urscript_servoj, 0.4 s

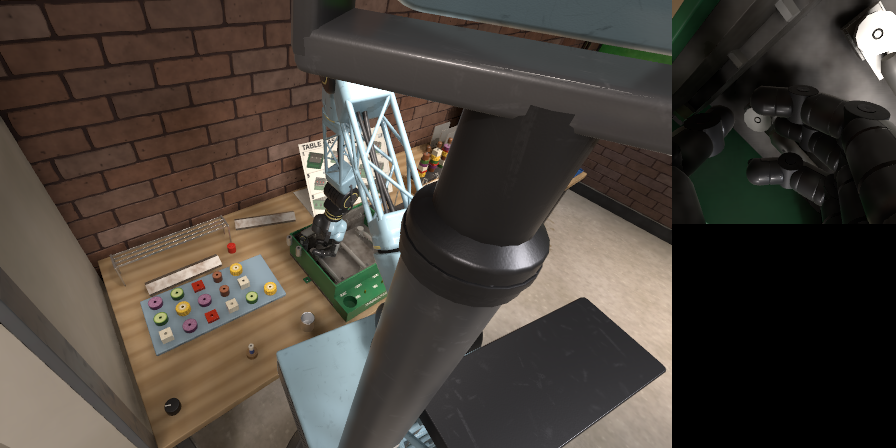R joints 0 45 -13 122 65 21 50, 604 -64 50, 9 15 -98, -52 -84 -18, 35, tips 0 -57 176, 30 -15 154, 0 1 172, -30 -19 145. Torso joints 595. Base. Camera -126 310 947, 63 -37 -68, -43 -90 9
servoj([-0.0016, 0.7933, -0.2352, 2.1312, 1.1317, 0.3661, 0.8752])
rq_move(196)
set_thumb([0.000, -0.057, 0.176])
set_index([0.030, -0.015, 0.154])
set_middle([0.000, 0.001, 0.172])
set_ring([-0.030, -0.019, 0.145])
set_torso([0.595])
set_base([0.000, 0.000, 0.0000])

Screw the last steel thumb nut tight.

servoj([-0.0111, 0.8049, -0.2600, 2.0910, 1.0177, 0.4284, 0.7541])
rq_move(193)
set_thumb([0.000, -0.058, 0.176])
set_middle([0.000, 0.002, 0.172])
set_ring([-0.030, -0.019, 0.146])
set_torso([0.594])
